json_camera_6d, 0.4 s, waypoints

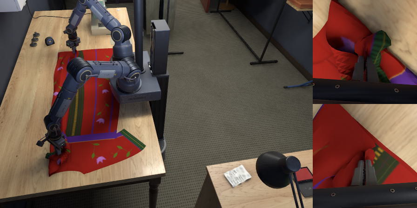R -687 -442 2017, -16 64 75, 52 -59 62, 3. L -542 265 1327, -12 78 62, -80 -45 41, 4. Base. Camera 1980, 4 -70 -71
{"right": {"position": [-0.687, -0.442, 2.017], "rotation": [-0.839, -0.491, 0.234, 0.518, -0.592, 0.617], "gripper": 0.003}, "left": {"position": [-0.542, 0.265, 1.327], "rotation": [-0.594, 0.442, -0.672, -0.795, -0.450, 0.407], "gripper": 0.004}, "base": [0.000, 0.000, 0.000]}

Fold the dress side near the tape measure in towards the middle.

{"right": {"position": [-0.687, -0.442, 2.017], "rotation": [-0.840, -0.487, 0.238, 0.519, -0.594, 0.615], "gripper": 0.036}, "left": {"position": [-0.542, 0.265, 1.327], "rotation": [-0.594, 0.443, -0.672, -0.795, -0.449, 0.407], "gripper": 0.038}, "base": [0.000, 0.000, 0.000]}
